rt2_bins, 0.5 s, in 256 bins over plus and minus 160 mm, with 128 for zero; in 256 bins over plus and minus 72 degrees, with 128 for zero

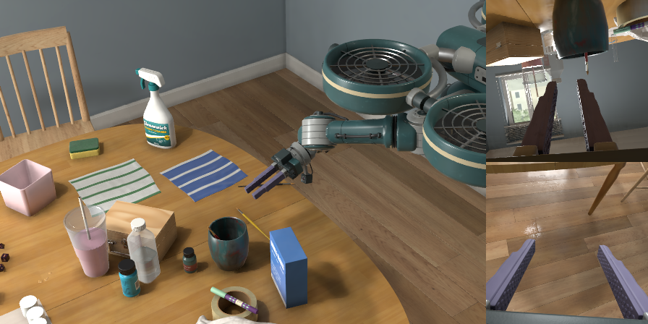R 308 -75 142, 34 63 -70, 92 -36 12, 80. L 331 468 164, -5 95 -31, -100 -3 6, 25. Camera -913 1193 1255, 72 -40 -57, -52 -85 -5

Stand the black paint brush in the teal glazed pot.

0 128 128 128 128 128 128 0 194 41 113 93 130 102 172
